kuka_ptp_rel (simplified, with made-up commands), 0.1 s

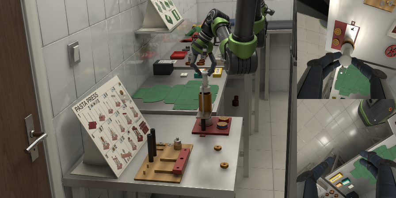R joints 88 9 117 -20 -91 -154, 62 -678 1111, 0 0 -100, 51 86 0, 64, tips 0 -41 145, 12 40 147, -12 40 147. L joints -71 10 102 -36 -99 -108, 286 -198 1036, -4 -9 -100, 98 17 -5, 22, tips 0 19 145, 12 -20 147, -12 -20 146. Torso joints 787. Base. Camera 37 1556 1522, 26 -91 -32, -96 -26 -7

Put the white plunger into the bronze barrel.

R: GRIP(63.6)
L: PTP_REL {A1 0.02, A2 0.26, A3 -0.52, A4 -0.21, A5 -0.10, A6 -0.20}
L: GRIP(7.2)
